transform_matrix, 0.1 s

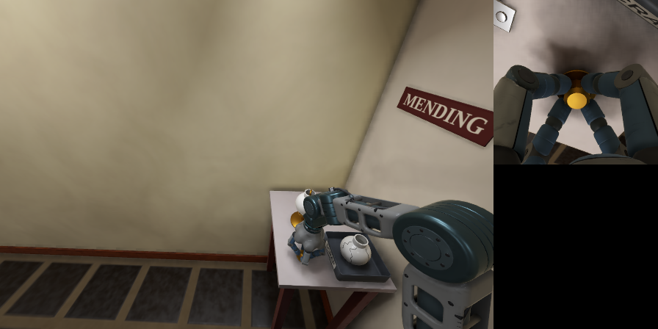R 422 -27 24, 0 0 -100, -97 25 0, 23, tips 0 -20 156, 22 0 156, 0 22 156, -20 0 156. Base. Camera 29 168 694, 83 5 -56, 6 -100 0
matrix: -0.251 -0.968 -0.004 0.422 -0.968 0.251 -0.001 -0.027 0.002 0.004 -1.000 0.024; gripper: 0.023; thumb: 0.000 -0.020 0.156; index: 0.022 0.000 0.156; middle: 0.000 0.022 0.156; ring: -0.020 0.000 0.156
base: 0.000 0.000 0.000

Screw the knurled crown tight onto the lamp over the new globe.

matrix: -0.251 -0.968 -0.004 0.422 -0.968 0.251 -0.001 -0.027 0.002 0.004 -1.000 0.035; gripper: 0.008; thumb: 0.000 -0.011 0.152; index: 0.007 0.000 0.149; middle: 0.000 0.007 0.150; ring: -0.005 0.000 0.149
